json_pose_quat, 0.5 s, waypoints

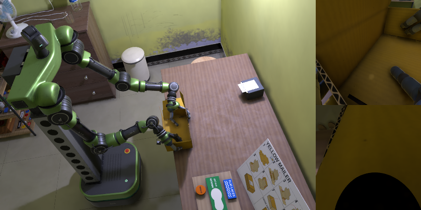R 627 -193 798, 61 2 -79, -3 100 0, 21, tips 0 -20 143, 12 19 144, -12 15 144. L 659 1 778, 45 -81 -38, -89 -45 -9, 76, tips 0 47 145, 12 -47 146, -12 -46 146. Base. Camera 705 -1132 2339, -10 63 -77, 99 -4 -16
{"right": {"position": [0.627, -0.193, 0.798], "rotation": [0.322, -0.017, 0.947, 0.004], "gripper": 0.021, "thumb": [0.000, -0.020, 0.143], "index": [0.012, 0.019, 0.144], "middle": [-0.012, 0.015, 0.144]}, "left": {"position": [0.659, 0.001, 0.778], "rotation": [0.258, 0.694, -0.456, 0.493], "gripper": 0.076, "thumb": [0.000, 0.047, 0.145], "index": [0.012, -0.047, 0.146], "middle": [-0.012, -0.046, 0.146]}, "base": [0.000, 0.000, 0.000]}

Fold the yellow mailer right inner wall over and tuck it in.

{"right": {"position": [0.631, -0.197, 0.792], "rotation": [0.302, -0.018, 0.953, 0.002], "gripper": 0.006, "thumb": [0.000, -0.002, 0.136], "index": [0.012, 0.006, 0.141], "middle": [-0.012, 0.004, 0.140]}, "left": {"position": [0.656, 0.000, 0.763], "rotation": [0.240, 0.697, -0.465, 0.489], "gripper": 0.079, "thumb": [0.000, 0.052, 0.145], "index": [0.012, -0.044, 0.147], "middle": [-0.012, -0.047, 0.146]}}
